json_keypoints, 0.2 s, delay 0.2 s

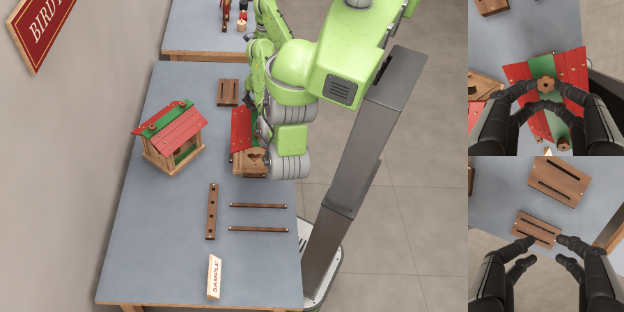R 476 -426 200, 0 0 -100, 84 -55 0, 32, tips 18 -24 146, 18 24 146, -18 24 147, -18 -24 146. L 328 -117 230, 0 0 -100, -97 -25 0, 20, tips 18 17 146, 18 -19 146, -18 -6 142, -18 4 142. Base. Camera -148 843 1254, 32 -54 -78, -85 -52 1
{"right": {"points": [476.2, -426.0, 319.6, 453.9, -411.8, 199.7, 497.5, -440.4, 199.6], "thumb": [18.2, -24.1, 146.4], "index": [18.4, 24.0, 146.2], "middle": [-18.4, 23.7, 146.5], "ring": [-18.4, -23.9, 146.3]}, "left": {"points": [328.5, -117.2, 350.5, 309.1, -121.5, 230.5, 347.4, -111.7, 230.5], "thumb": [18.3, 17.0, 146.1], "index": [18.4, -18.6, 146.0], "middle": [-18.4, -6.2, 141.6], "ring": [-18.4, 4.0, 141.5]}, "base": [0.0, 0.0, 0.000]}

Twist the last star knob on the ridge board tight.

{"right": {"points": [476.2, -426.0, 319.9, 454.0, -411.8, 199.9, 497.8, -440.7, 199.9], "thumb": [18.3, -24.1, 146.5], "index": [18.4, 23.9, 146.2], "middle": [-18.4, 23.8, 146.5], "ring": [-18.4, -23.5, 146.0]}, "left": {"points": [343.3, -121.2, 350.8, 333.7, -112.5, 230.8, 353.1, -128.1, 230.7], "thumb": [18.3, -1.0, 139.1], "index": [18.4, 6.3, 136.0], "middle": [-18.4, 4.6, 136.9], "ring": [-18.4, -6.8, 136.7]}, "base": [-0.1, 0.0, 0.000]}
